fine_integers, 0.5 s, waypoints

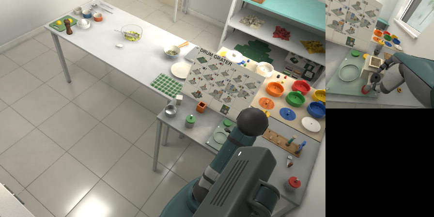R 150 -438 1004, 25 -4 -97, -18 -98 0, 22, tips 14 21 124, 17 71 126, 6 44 65. Base. Camera -19 417 2150, 41 -48 -78, -69 -72 7
14968,-43799,100353,30829,-2754,3915,2180,1383,2079,12401,1684,7115,12579,647,4403,6487,0,0,0

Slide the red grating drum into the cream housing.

14998,-43807,100830,30835,-2752,3922,2302,1465,2030,12424,1490,7299,12532,646,4320,7366,2,0,0
